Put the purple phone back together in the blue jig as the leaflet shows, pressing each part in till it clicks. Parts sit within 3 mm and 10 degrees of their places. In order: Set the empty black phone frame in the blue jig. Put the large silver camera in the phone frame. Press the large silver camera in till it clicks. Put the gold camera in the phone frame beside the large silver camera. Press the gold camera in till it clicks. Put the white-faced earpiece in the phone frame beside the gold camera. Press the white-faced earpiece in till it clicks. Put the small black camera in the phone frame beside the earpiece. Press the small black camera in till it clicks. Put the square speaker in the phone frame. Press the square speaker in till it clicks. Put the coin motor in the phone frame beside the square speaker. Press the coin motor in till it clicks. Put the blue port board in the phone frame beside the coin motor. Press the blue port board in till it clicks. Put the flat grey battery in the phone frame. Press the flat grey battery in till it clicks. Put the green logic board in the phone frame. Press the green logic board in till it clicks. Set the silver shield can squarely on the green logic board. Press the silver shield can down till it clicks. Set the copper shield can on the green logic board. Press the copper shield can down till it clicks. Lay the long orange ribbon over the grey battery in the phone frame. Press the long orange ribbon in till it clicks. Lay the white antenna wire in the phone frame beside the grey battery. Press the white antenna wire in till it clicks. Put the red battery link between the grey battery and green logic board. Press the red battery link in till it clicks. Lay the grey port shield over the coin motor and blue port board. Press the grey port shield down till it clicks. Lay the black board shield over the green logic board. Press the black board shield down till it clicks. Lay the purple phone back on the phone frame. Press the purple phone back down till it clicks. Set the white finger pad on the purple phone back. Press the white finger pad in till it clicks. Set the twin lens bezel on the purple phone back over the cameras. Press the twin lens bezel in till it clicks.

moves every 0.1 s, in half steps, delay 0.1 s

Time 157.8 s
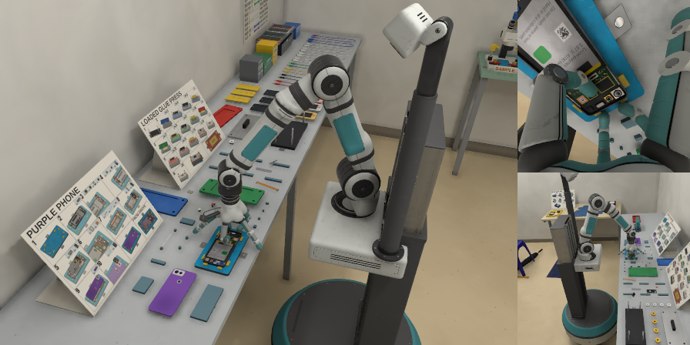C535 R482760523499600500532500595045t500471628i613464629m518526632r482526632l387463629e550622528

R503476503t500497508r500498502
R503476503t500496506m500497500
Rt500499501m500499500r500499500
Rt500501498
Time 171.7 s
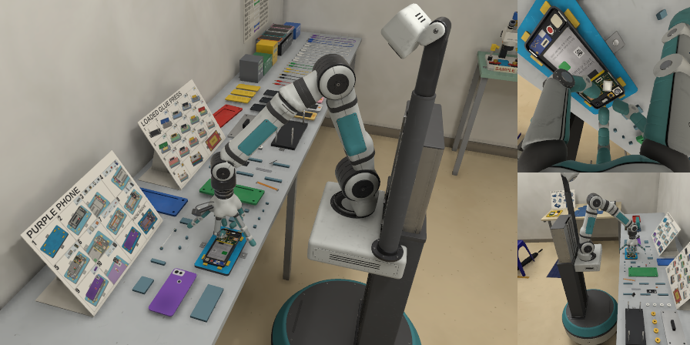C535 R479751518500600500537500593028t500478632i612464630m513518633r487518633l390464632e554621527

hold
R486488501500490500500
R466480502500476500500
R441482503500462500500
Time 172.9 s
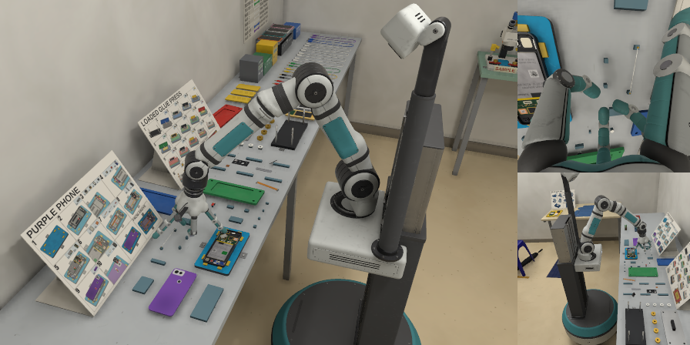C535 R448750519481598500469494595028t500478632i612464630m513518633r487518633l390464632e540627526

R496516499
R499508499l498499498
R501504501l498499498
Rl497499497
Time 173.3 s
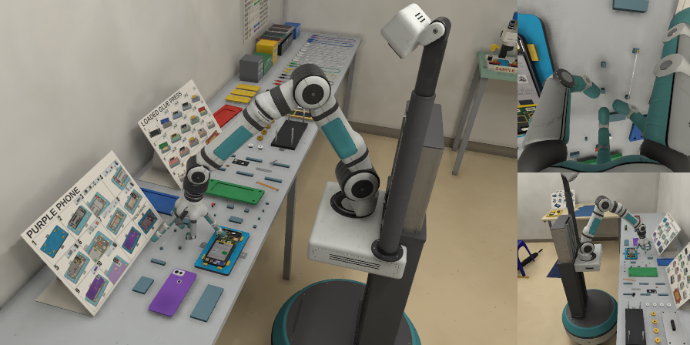C535 R446753518479598500468493595028t500478632i612464630m513518633r487518633l388464630e539628526

Rl497499497
Rl499499498
R504500501500502503500l498499498
R507500507500512503500
R512502516500522503500l499499499
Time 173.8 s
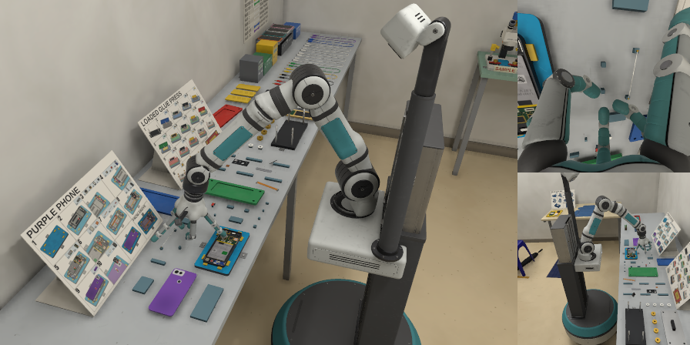C535 R446753519479598500469493595028t500478632i612464630m513518633r487518633l386463628e539628526

R515500525500532503500l499499499
R518500530499540501500l501500500
R515500540499544501500
R509498549501544501500l502500501
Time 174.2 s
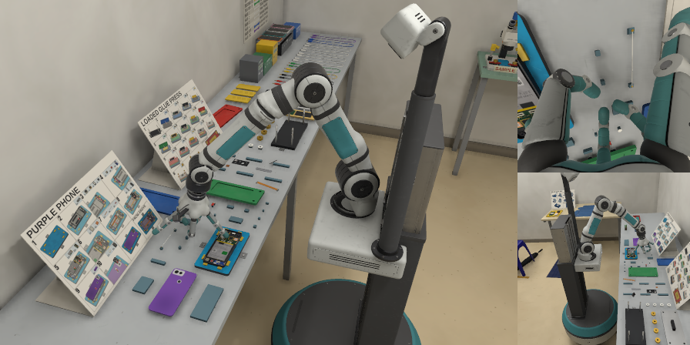C535 R449753523479598505490493599028t500478632i612464630m513518633r487518633l384463626e540627527

R514498548501542501500l501500501
R522500539500540503500l502501501
R530500533501542501500l502501501
R533500530501542501500
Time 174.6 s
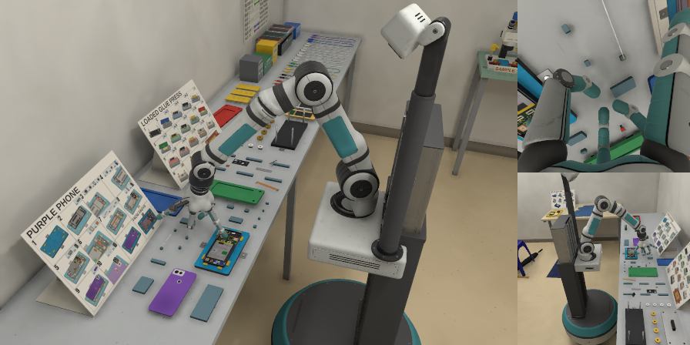C535 R452753533481598511522494597028t500478632i612464630m513518633r487518633l386462628e541626529

R530500530503540503500l501501499
R524500533503536503500l500501498
R518500530501530501500l499500497
R514500526501524501500l498500497
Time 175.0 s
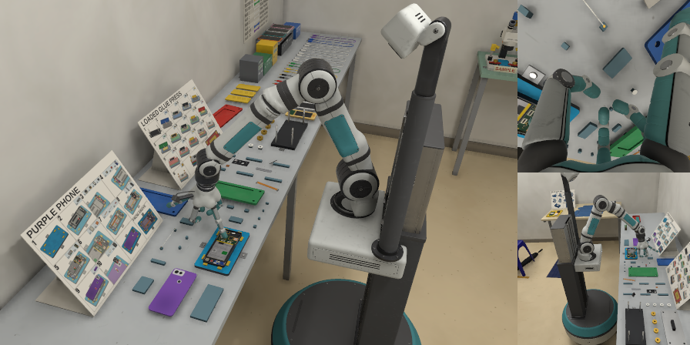C535 R457753539485598516550494586028t500478632i612464630m513518633r487518633l388463630e543625530

R508502515l498500496
R503502506504504501500l497500496
Rl497500495
R503500500l497500496
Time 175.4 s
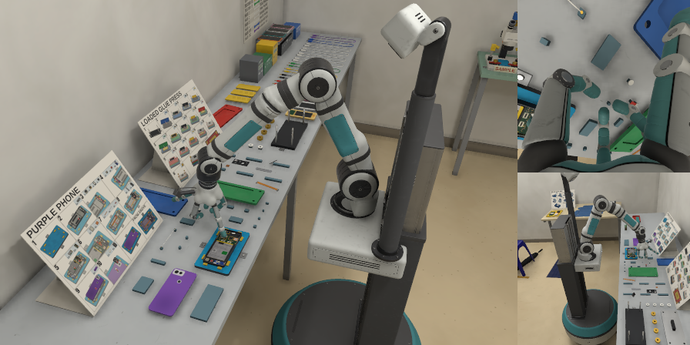C535 R459753543488598517560493580028t500478632i612464630m513518633r487518633l386463628e543625531

R504498501l497499495
R503488500501498501500l496499494
R503478500l496499494
R506470497496500496500l497499496
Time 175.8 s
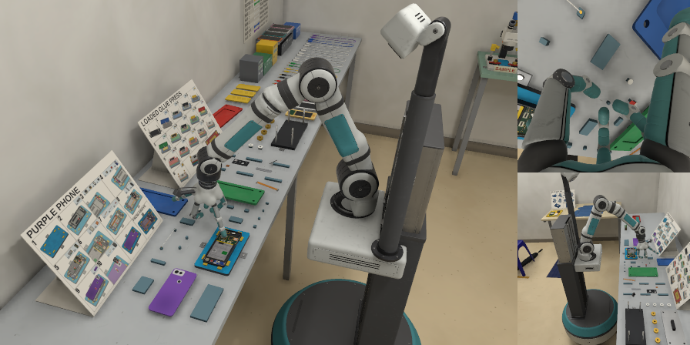C535 R459752543488598518560493580028t500478632i612464630m513518633r487518633l385463627e544625530

R511466491485500489500l500499499
R520474478478500485500l500499500
R532486462477500484500
R547494440481500488500l499500499
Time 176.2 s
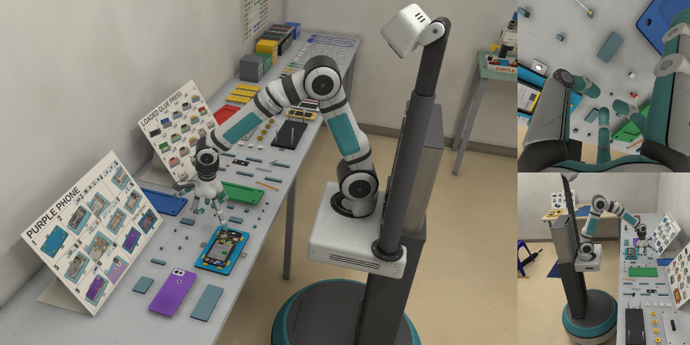C535 R461746540494599509559496580028t500478632i612464630m513518633r487518633l387463629e547623531

R559498426490500493500l501500501
R560504428
R552512437
R538520456
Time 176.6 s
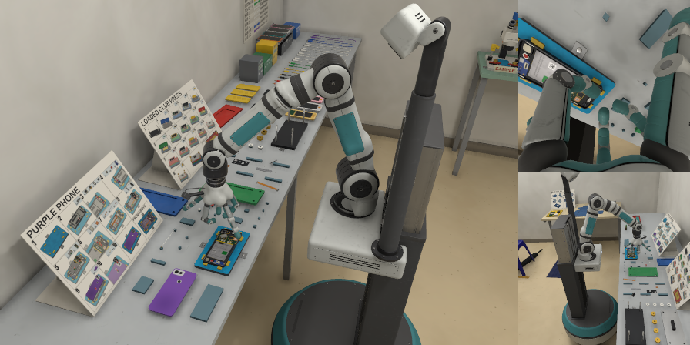C535 R473747525500600501559500581028t500478632i612464630m513518633r487518633l387463629e553621529

R524522473
R512514487
hold
hold
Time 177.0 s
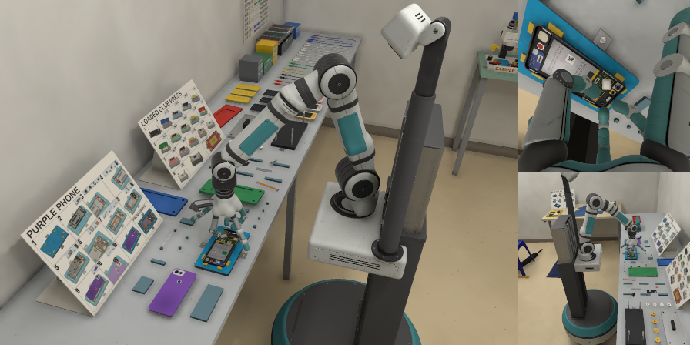C535 R479751518500600501559499581028t500478632i612464630m513518633r487518633l387463629e555621527

hold
R488490510500492500500
R468482520500484500500
R445484534500476500500
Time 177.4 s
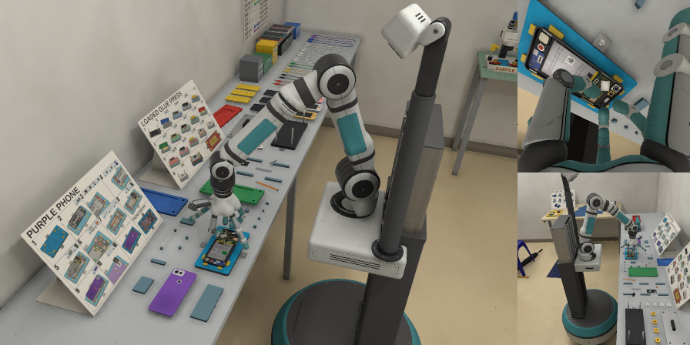C535 R476749519500600500556500583028t500478632i612464630m513518633r487518633l387463629e554621527

R428490543500468500500
R419496548502464504500
R422500548505464507500
R438502538512470516500
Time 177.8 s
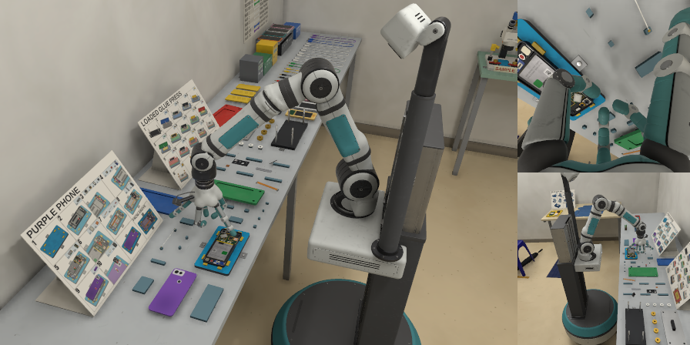C535 R460748528499600501534499594028t500478632i612464630m513518633r487518633l387463629e545624529

R455506526517478526500
R475514515515486525500
R489524509511492518500
R497522503
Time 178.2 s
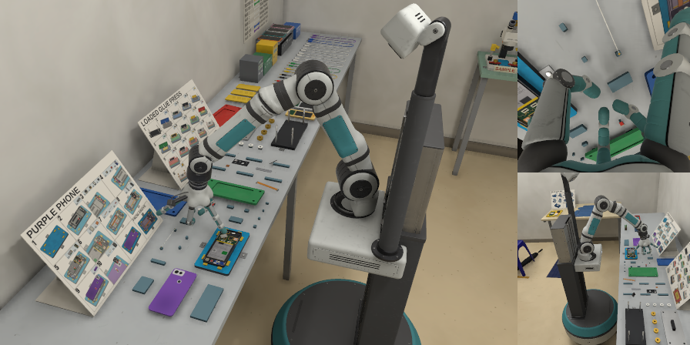C535 R451751534483598510520494598028t500478632i612464630m513518633r487518633l387463629e541626529

R501512501502500504500
Rl501501501
Rl501501501
R503502500
hold
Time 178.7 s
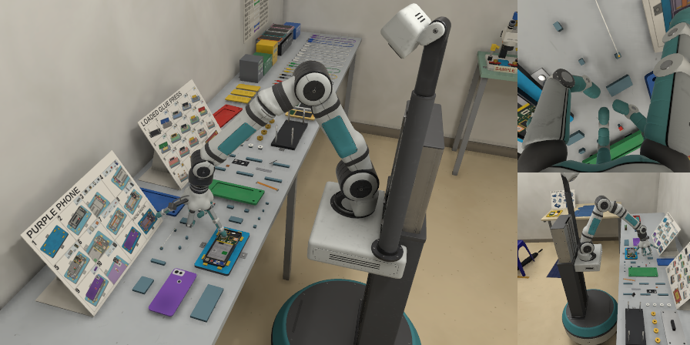C535 R450753534481598511520493598028t500478632i612464630m513518633r487518633l386463628e540627529

R504500501
R514500505501508501500l502500502
R527500511501518501500l503500502
R540498515500528503500
R550500519502536504500l502501502
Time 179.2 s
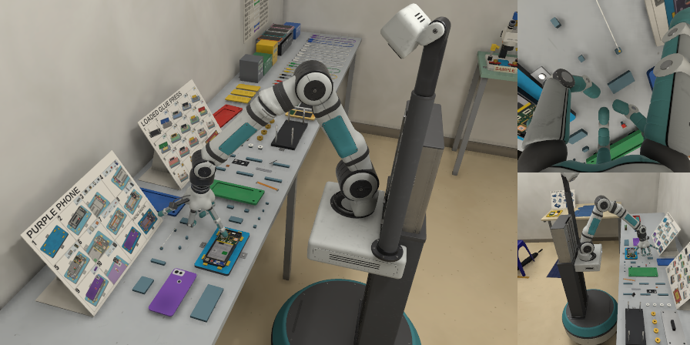C535 R452753535482598512526493596028t500478632i612464630m513518633r487518633l386463628e541626529

R553500519503538503500l502501502
R548500519501536501500l501501501
R531498523500536500500
R517500529501536499500l500501500
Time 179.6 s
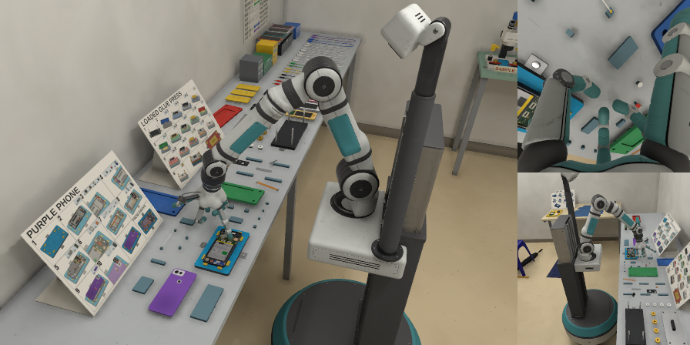C535 R462753539485598516551493586028t500478632i612464630m513518633r487518633l389463631e547623529

R508500529503536500500l499501500
R507498525501534501500
R507498520501528501500l502500502
R508498515501522501500l503500503
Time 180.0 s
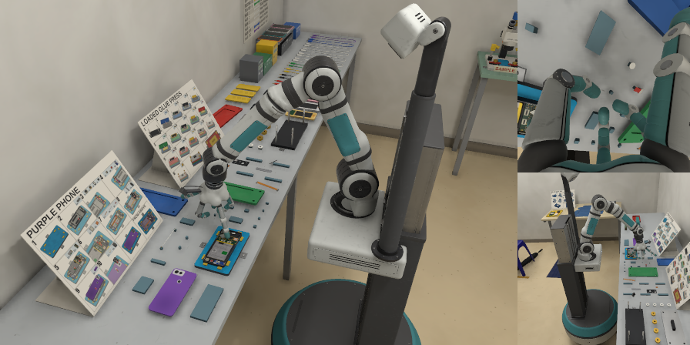C535 R465753544490598520572493569028t500478632i612464630m513518633r487518633l385464627e547624530

Rl503499502
R502500504l504499503
hold
Rl505500505
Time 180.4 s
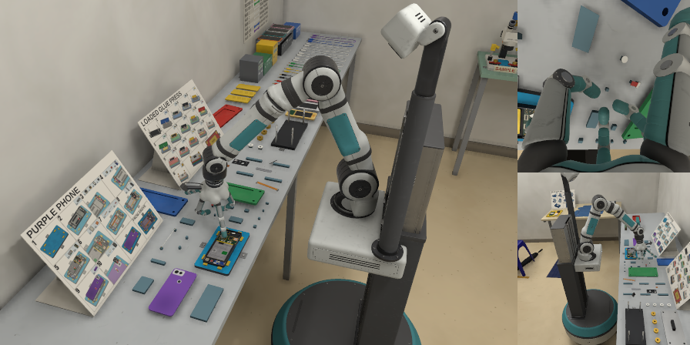C535 R466753546492598521578493562028t500478632i612464630m513518633r487518633l385463627e546624531

R501498501l506500505
R501488501l506501506
R501478501500502500500l506501506
R504468496493502496500l503501503
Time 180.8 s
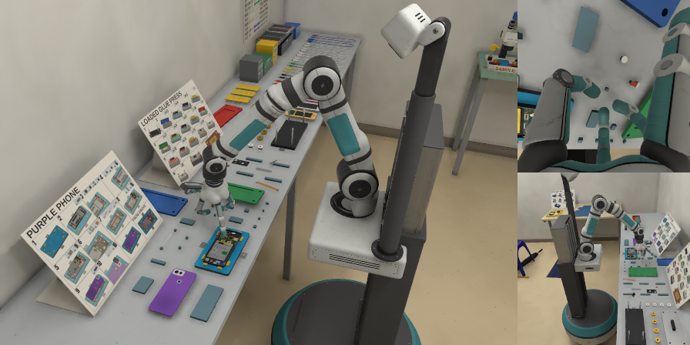C535 R466752546492598521578493562028t500478632i612464630m513518633r487518633l388463629e547623531

R506466487484500494500l499500499
R513474471476500491500l497500497
R520486451473500491500
R529492426478500494500l496499496
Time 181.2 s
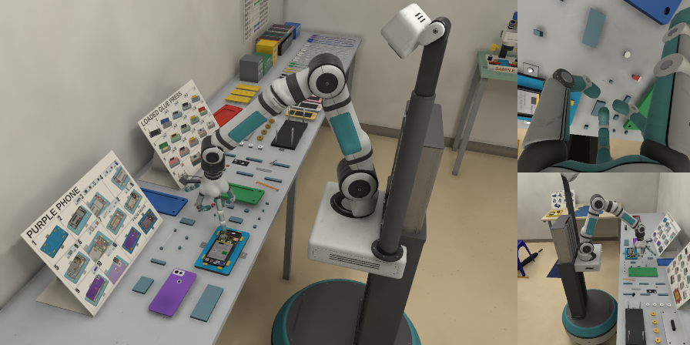C535 R467746543497599510578496562028t500478632i612463630m513518633r487518633l391464632e550622532

R537498409l496499496
R538506410l496499496
R533514422499500499500
R523520445
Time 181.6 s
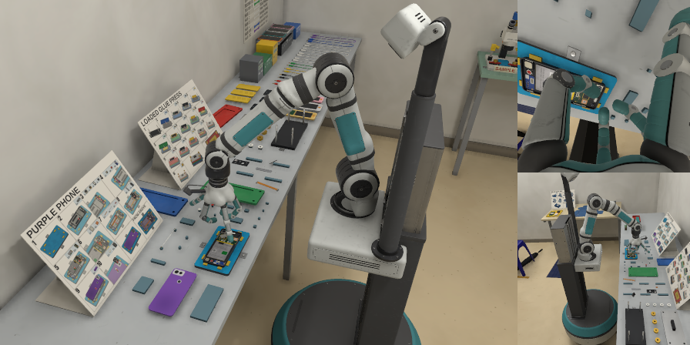C535 R474746524500600501578500563028t500478632i612463630m513518633r487518633l391464632e554621528

R514522467
R508514485
hold
hold
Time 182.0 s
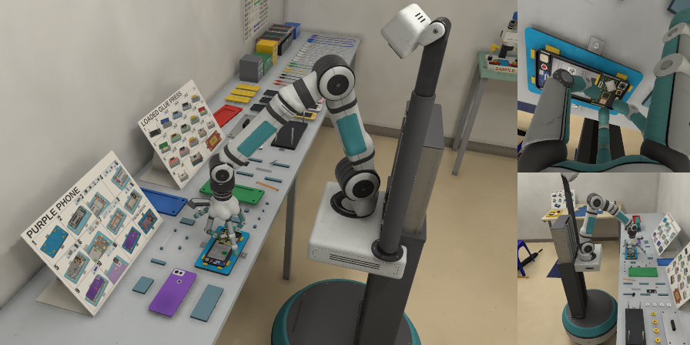C535 R478751516501600501578499563028t500478632i612463630m513518633r487518633l391465632e554621526

R501498501
R500496503
R494490516499498501500
R483482533499494501500
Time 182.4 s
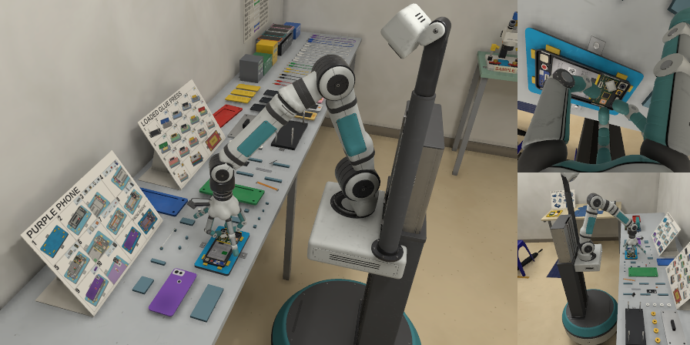C535 R477750516500600500578499563028t500478632i612463630m513518633r487518633l391465632e554621526

R471482555500490500500
R461488573501488499500
R454494583504486501500
R457500583507484504500
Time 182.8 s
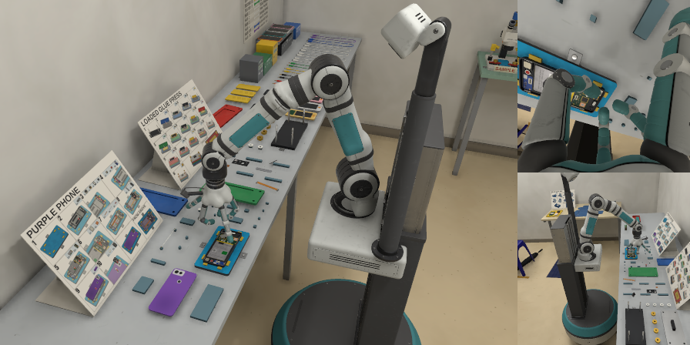C535 R470747529500600500573499569028t500478632i612463630m513518633r487518633l391465632e551622529

R465504568517488511500
R474508549526492516500
R486514528525494514500
R494524513517496511500
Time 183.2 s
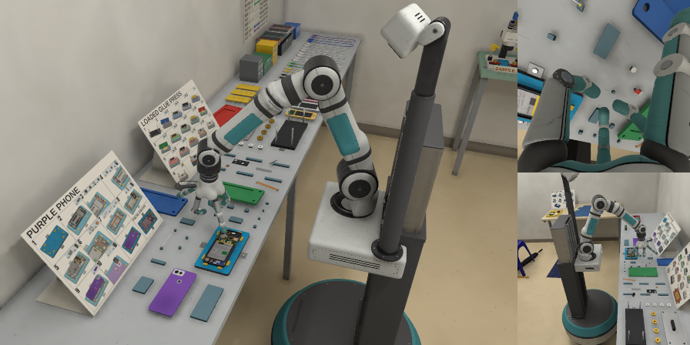C535 R462749543492599513567495574028t500478632i612463630m513518633r487518633l391465633e547624531

R498522509510498507500
R499514510
R500506508l498499498
R502504504l498499498
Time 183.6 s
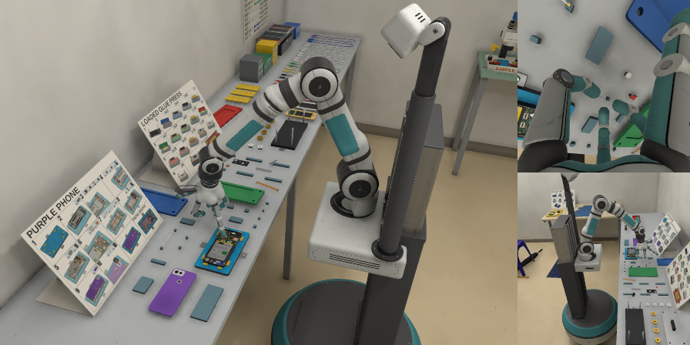C535 R461753545489598519566493575028t500478632i612463630m513518633r487518633l388464630e545624531

Rl498499498
hold
Rl498499498
R501500496
R500498492l499500498
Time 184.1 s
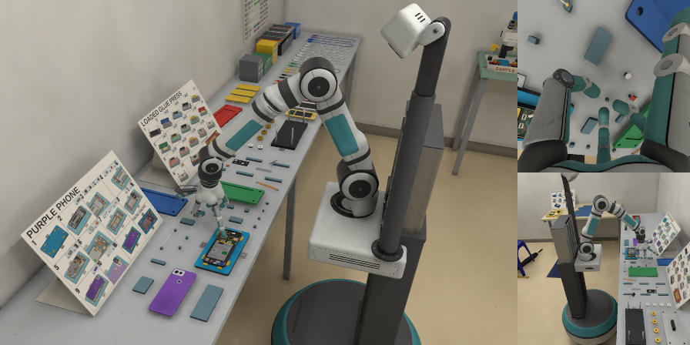C535 R461753545489598518566494575028t500478632i612463630m513518633r487518633l386463627e544625531

R502498491503504500500
R507500493501508501500
R515500495501514501500l501499500
R524500497501522501500l501499500
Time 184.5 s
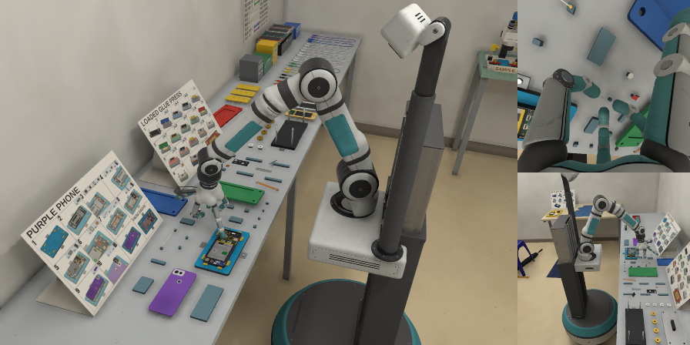C535 R461753543490598519568493573028t500478632i612463630m513518633r487518633l386464628e544625530

R530500500501526501500l500498499
R533500500501528501500
R534502498501526501500l498498497
R531500499504522501500l498498496
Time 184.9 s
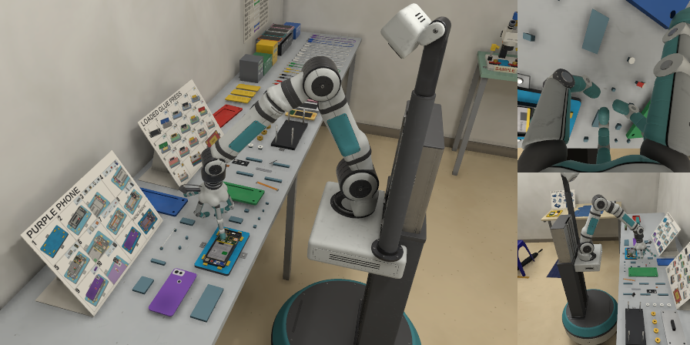C535 R466753543493598520580493560028t500478632i612463630m513518633r487518633l389464631e546624530

R521498500503512500500l497499496
R511500499l496500495
R507500504l495500494
R505500510l494500493
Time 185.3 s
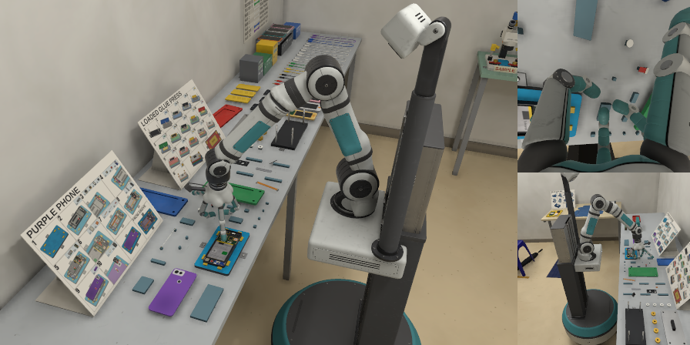C535 R470753543495598521585493552028t500478632i612463630m513518633r487518633l391463632e548623530

R502500515l493500492
R497500519l493500491
R495498520501500501500l492499490
R495498517l494499492
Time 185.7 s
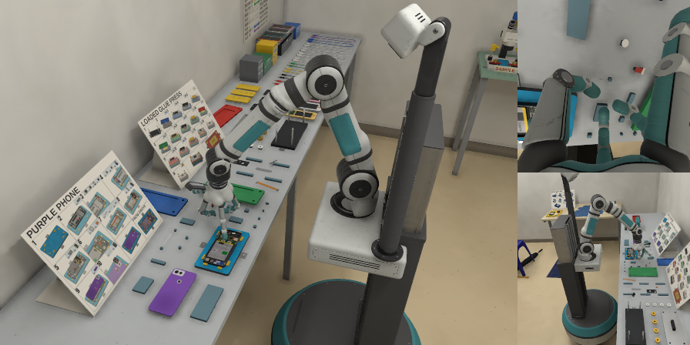C535 R470753545495598521585493552028t500478632i612463630m513518633r487518633l386463628e548623530

R496498513l494498491
R499498507l495498492
R500498503l495498492
Rl500499499
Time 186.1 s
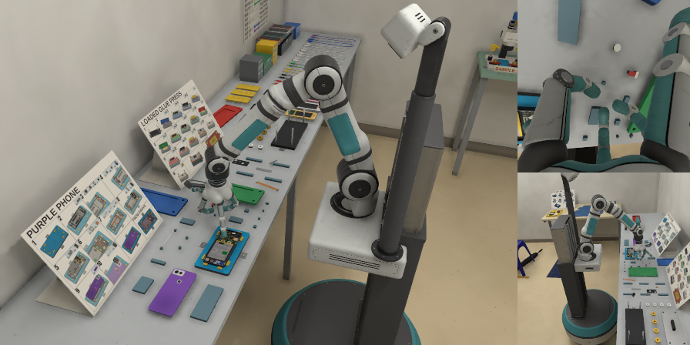C535 R469753548495597522585493552028t500478632i612463630m513518633r487518633l381462623e547623531

Rl503500503
Rl504501504
hold
R503498503l502500502
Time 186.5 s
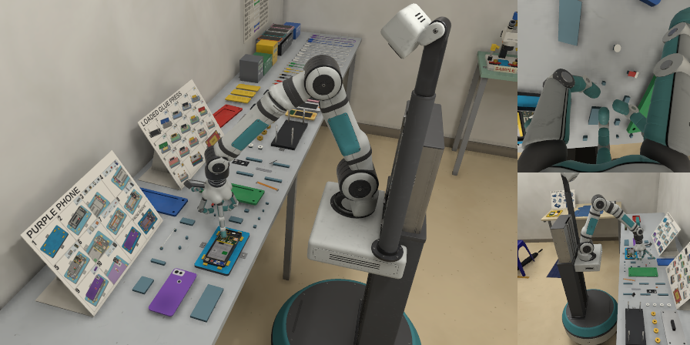C535 R469753548495597522585493552028t500478632i612463630m513518633r487518633l384463626e547623531

R503488503
R501478501500500500500l502500501
R501468496493500499500l501500501
R505466488484500496500l499500499
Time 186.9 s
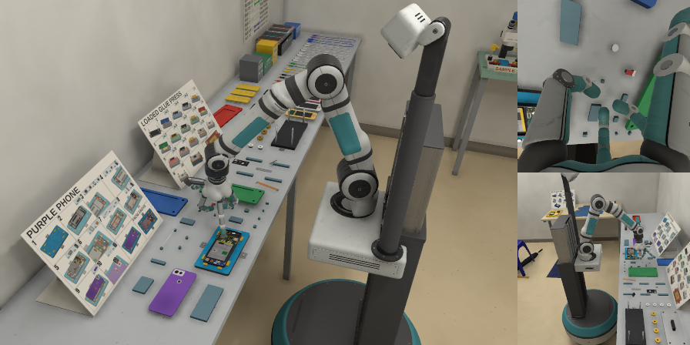C535 R469750548495598521585493552028t500478632i612463630m513518633r487518633l388463630e549623531

R509476470476500494500l498500498
R512486451471500493500
R516494426477500495500
R520498407489500498500l497499497
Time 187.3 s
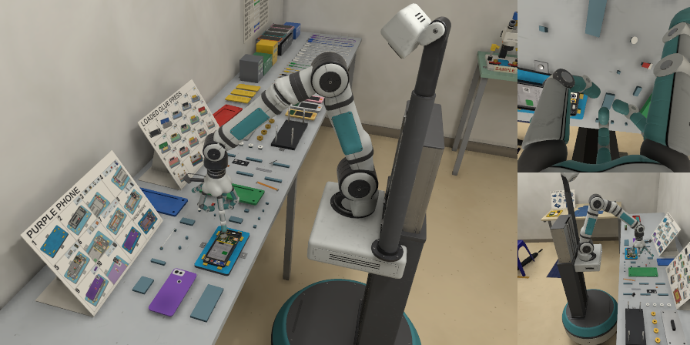C535 R471746539499600503585499552028t500478632i612463630m513518633r487518633l390464631e552622532

R520506407l497499497
R519514420l496499496
R513520444l497499497
R508522467
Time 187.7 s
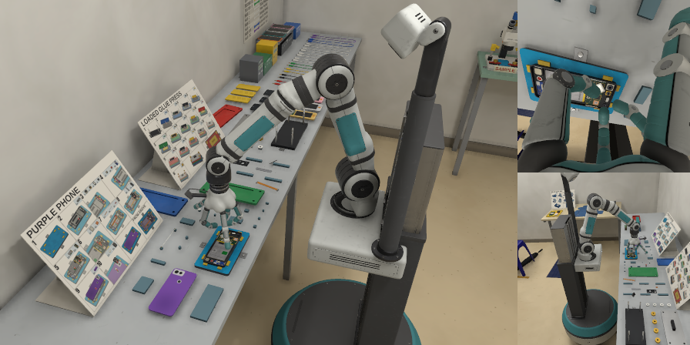C535 R475748520500600501585499553028t500478632i612463630m513518633r487518633l389464631e554621527

R505514486
hold
hold
hold
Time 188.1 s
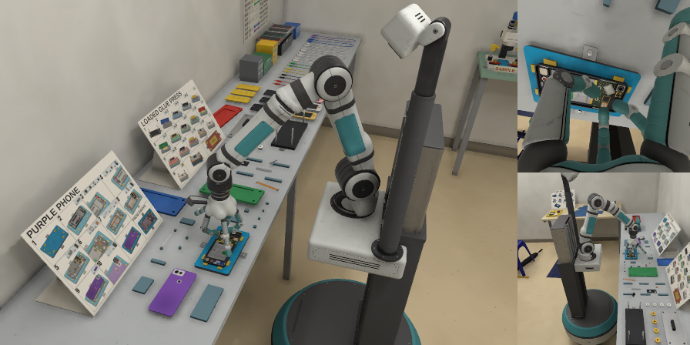C535 R475751516500600501585499552028t500478632i612463630m513518633r487518633l388464630e552622526

R495490517499496501500
R485484535499490501500
R473484556500482500500
R465488574501478499500
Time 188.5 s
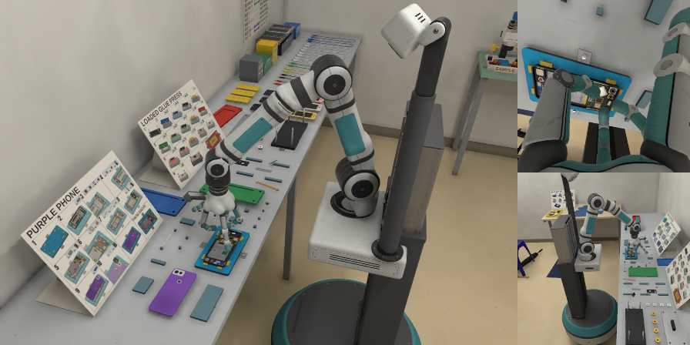C535 R473749521500600500582500557028t500478632i612463630m513518633r487518633l388464630e552621527

R461494584503476500500
R461498584507474504500
R469504567519478509500
R480508546528486514500
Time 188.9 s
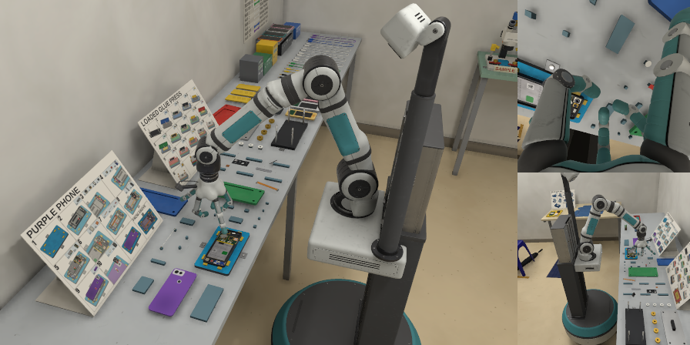C535 R464748539498600504570498571028t500478632i612463630m513518633r487518633l388464630e547624532

R489516527525492514500
R495522514517494511500
R500522506
R501512501503500503500
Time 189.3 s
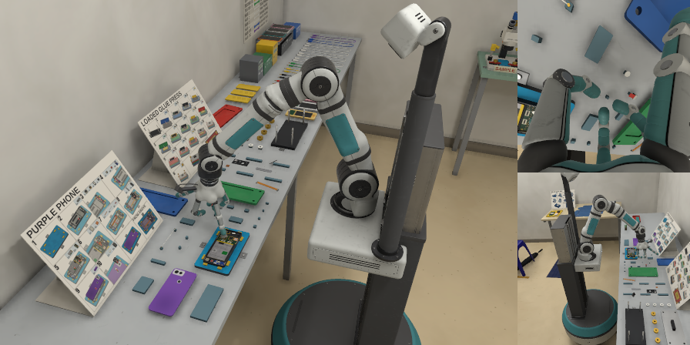C535 R461752545490598519566493575028t500478632i612463630m513518633r487518633l388464630e545624531

R501504501l499499499
Rl501500501
Rl501500501
hold
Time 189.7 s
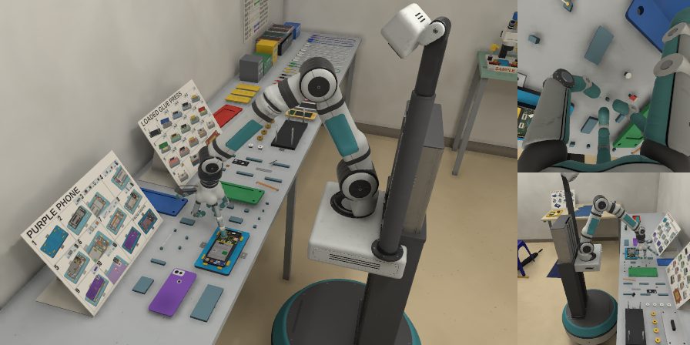C535 R461753545489598518566493575028t500478632i612463630m513518633r487518633l386464628e544625531

R506500503
R516500504503510503500
R530500506503522503500l502500501
R544500505503532500500
R554502506503536500500l500500499
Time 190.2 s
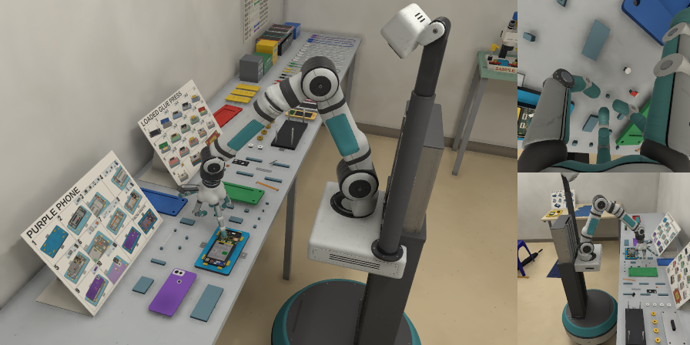C535 R463753545490598519572494570028t500478632i612463630m513518633r487518633l387463629e546624531

R557502503503538500500
R555500502503536500500l499501499
R544500499503530500500l498500498
R533498500501522501500l501501502
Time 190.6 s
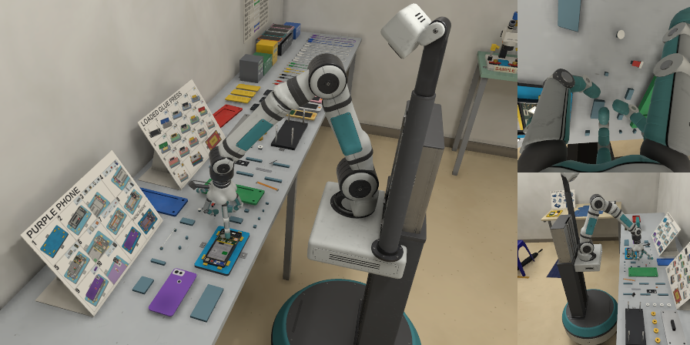C535 R475753546496598521588493548028t500478632i612463630m513518633r487518633l387463628e551622531

R520498499l501501501
R508498500500504500500
Rl501501502
Rl499500499
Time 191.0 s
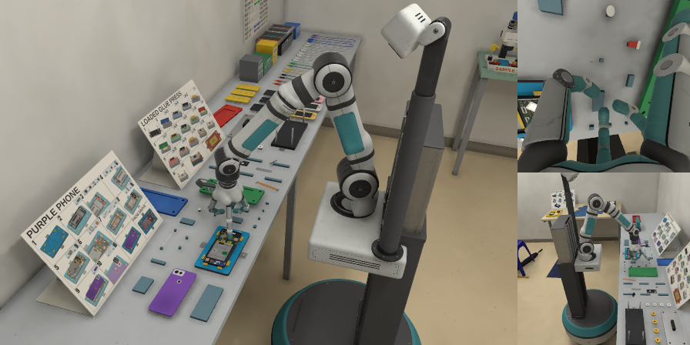C535 R479753546498598522592493538028t500478632i612463630m513518633r487518633l388463629e553621530

Rl499500499
R501488501l500500501
R501476501
R503466497493500499500
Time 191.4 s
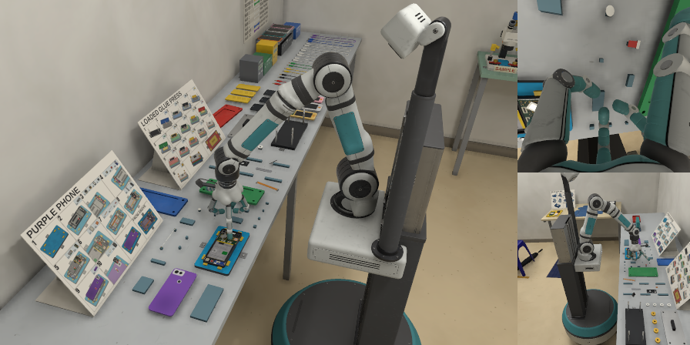C535 R479753546498598522592493538028t500478632i612463630m513518633r487518633l387464628e554621530

R505464491483500498500
R510472480474500498500
R517482464472500498500
R523490442477500498500
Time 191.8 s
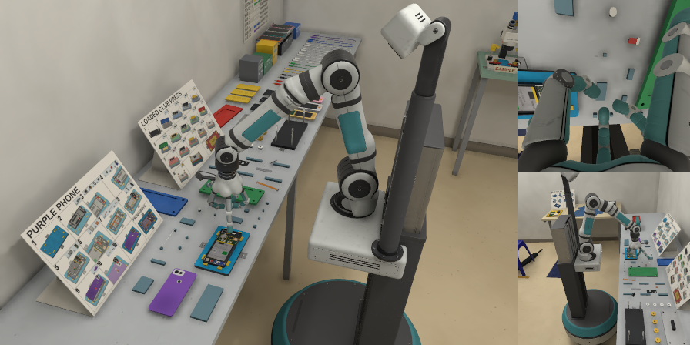C535 R480746543499599511592496539028t500478632i612463630m513518633r487518633l388464629e559619531

R525496425487500499500
R525498422
R525500431
R522502447
